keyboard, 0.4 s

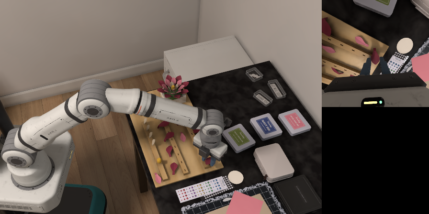R 152 1212 772, 3 100 2, 77 -1 -63, 26. Base. Camera 1258, -1 76 65, 100 2 0

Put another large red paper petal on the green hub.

> a63 r19 w55 k6 q3 j3 x3
